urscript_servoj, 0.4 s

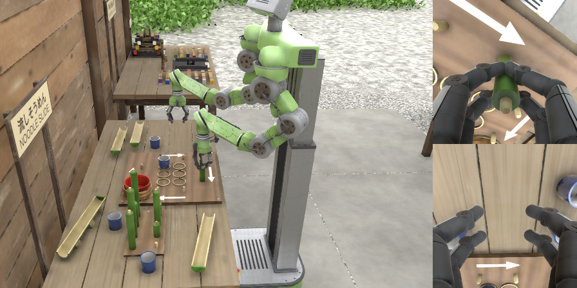R joints 35 -7 62 52 129 136 -86, 440 -451 131, 0 0 -100, -100 0 0, 51, tips 19 -33 147, 18 34 146, -18 34 146, -18 -34 147. L joints -36 -44 72 76 48 -132 24, 324 20 98, 0 0 -100, -50 87 0, 0, tips 20 5 144, 18 -5 144, -18 -5 144, -18 6 144. Torso joints 715. Base. Camera 422 1646 1086, -9 -88 -47, -100 8 3
servoj([0.6135, -0.1298, 1.0895, 0.9111, 2.2452, 2.3819, -1.5055]) # right
rq_move(152) # right
set_thumb([0.019, -0.033, 0.147]) # right
set_index([0.018, 0.034, 0.146]) # right
set_middle([-0.018, 0.034, 0.146]) # right
set_ring([-0.018, -0.034, 0.147]) # right
servoj([-0.6312, -0.7601, 1.2566, 1.3260, 0.8386, -2.2998, 0.4235]) # left
rq_move(255) # left
set_thumb([0.020, 0.005, 0.144]) # left
set_index([0.018, -0.005, 0.144]) # left
set_middle([-0.018, -0.005, 0.144]) # left
set_ring([-0.018, 0.006, 0.144]) # left
set_torso([0.715])
set_base([0.000, 0.000, 0.0000])

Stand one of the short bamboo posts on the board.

rq_move(151) # right
servoj([-0.6326, -0.7602, 1.2548, 1.3265, 0.8365, -2.2977, 0.4231]) # left
rq_move(188) # left
set_thumb([0.019, 0.023, 0.146]) # left
set_index([0.018, -0.026, 0.147]) # left
set_middle([-0.018, -0.025, 0.146]) # left
set_ring([-0.018, 0.026, 0.147]) # left
set_base([0.000, 0.000, -0.0001])
